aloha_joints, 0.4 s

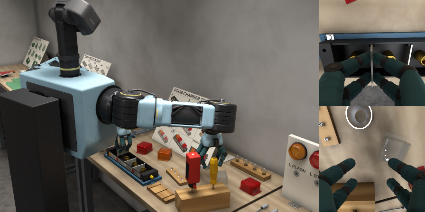R joints 81 49 -99 89 -96 74 -105, 510 -257 966, 0 0 -100, 82 -57 0, 49, tips 19 -33 131, 19 33 131, -19 33 131, -19 -33 131. L joints 96 38 -127 104 -94 57 -40, 435 168 926, 0 1 -100, -28 -96 -1, 0, tips 19 6 130, 19 -7 130, -19 -6 131, -19 8 130. Torso joints 821. Base. Camera -641 -935 1666, 73 60 -33, 63 -77 -1
[1.674, 0.658, -2.213, 1.812, -1.639, 0.993, -0.705, 0.00, 0.019, 0.006, 0.130, 0.019, -0.007, 0.130, -0.019, -0.006, 0.131, -0.019, 0.008, 0.130, 1.416, 0.862, -1.730, 1.548, -1.667, 1.287, -1.826, 0.44, 0.019, -0.033, 0.131, 0.019, 0.033, 0.131, -0.019, 0.033, 0.131, -0.019, -0.033, 0.131, 0.821, 0.000, 0.000, 0.000]

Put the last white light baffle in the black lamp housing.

[1.659, 0.650, -2.216, 1.801, -1.648, 0.983, -0.709, 0.00, 0.019, -0.007, 0.123, 0.019, 0.014, 0.118, -0.019, 0.017, 0.117, -0.019, -0.014, 0.118, 1.416, 0.862, -1.730, 1.547, -1.667, 1.287, -1.826, 0.44, 0.019, -0.033, 0.131, 0.019, 0.033, 0.131, -0.019, 0.033, 0.131, -0.019, -0.032, 0.131, 0.821, 0.000, 0.000, 0.000]
